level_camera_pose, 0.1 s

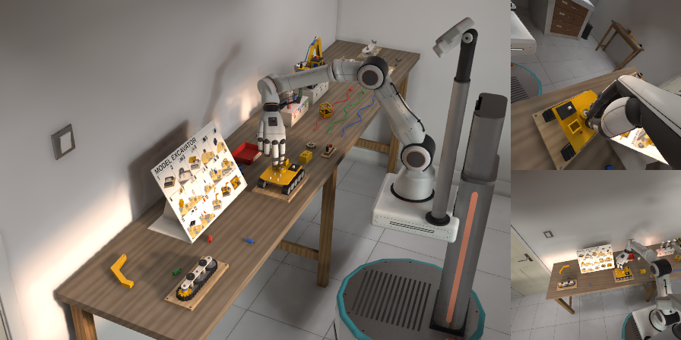R 85 1337 2231, 1 100 1, 4 1 -100, 0, tips 19 55 176, 33 72 177, 9 78 178, -14 58 87, -30 57 79. Base. Camera 1447, 0 53 85, 100 0 0
R521834808501600501504501400000t500500500i500500500m500500500r500500500l500500500 B500500500

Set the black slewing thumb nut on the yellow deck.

R521831808501600501504501400007t501494501i500509501m500506500r500500502l500500501
